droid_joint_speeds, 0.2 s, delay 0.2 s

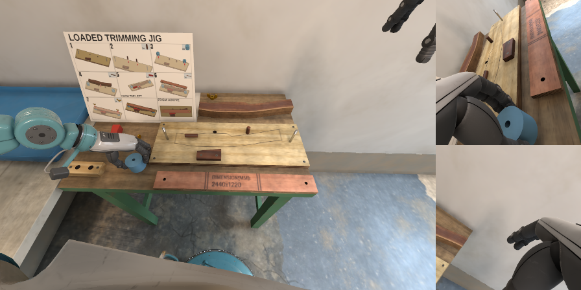R joints 124 53 -80 101 81 -91 48, 547 -263 356, 0 0 -100, 100 0 0, 96, tips 15 -12 123, 24 105 124, 6 106 125. L joints 16 91 -30 128 88 -34 -20, 379 302 41, 0 0 -100, -61 79 0, 43, tips 15 -16 124, 24 -73 126, 6 -74 125. Torso joints 234. Base. Camera 170 12 488, 57 10 -82, 17 -99 0

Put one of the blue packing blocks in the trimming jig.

[0.00, -0.01, 0.00, 0.01, 0.00, 0.00, 0.01, 0.00, 0.000, 0.000, 0.000, 0.000, 0.000, 0.000, 0.000, 0.000, 0.000, 0.81, -1.05, -0.34, 0.00, -0.60, -1.02, 0.54, 0.71, 0.000, 0.000, 0.000, 0.000, 0.000, 0.000, 0.000, 0.000, 0.000, 0.000, 0.000, 0.000, 0.00]
